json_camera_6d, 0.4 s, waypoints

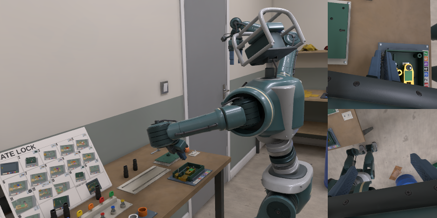R 407 -266 1581, 5 98 21, 58 -20 79, 110. L 97 242 1416, 41 72 56, 71 13 -69, 9. Base. Camera 595, -5 -98 -21
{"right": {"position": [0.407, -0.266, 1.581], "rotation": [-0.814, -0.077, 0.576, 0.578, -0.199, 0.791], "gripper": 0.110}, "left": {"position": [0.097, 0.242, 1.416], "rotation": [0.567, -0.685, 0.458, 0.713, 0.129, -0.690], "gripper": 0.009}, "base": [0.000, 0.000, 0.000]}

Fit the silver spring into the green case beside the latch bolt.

{"right": {"position": [0.407, -0.266, 1.581], "rotation": [-0.814, -0.077, 0.576, 0.578, -0.200, 0.791], "gripper": 0.110}, "left": {"position": [0.121, 0.257, 1.403], "rotation": [0.369, -0.834, 0.411, 0.818, 0.082, -0.569], "gripper": 0.007}, "base": [0.000, 0.000, 0.000]}
